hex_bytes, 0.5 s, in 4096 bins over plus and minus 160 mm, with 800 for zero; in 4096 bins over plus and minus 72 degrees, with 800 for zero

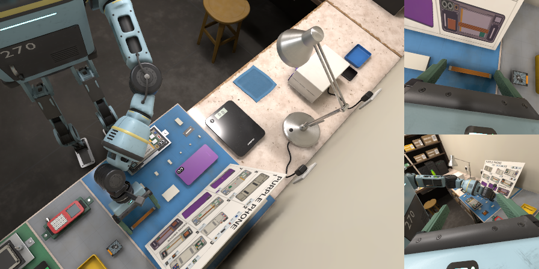R -478 631 222, 94 27 21, 21 2 -98, 110. L -77 1004 114, 45 77 -45, -71 0 -70, 110. Base. Camera 1027, 11 91 39, 99 -12 0

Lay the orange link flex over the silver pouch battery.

800800800800800800000800800800800800800181800800800
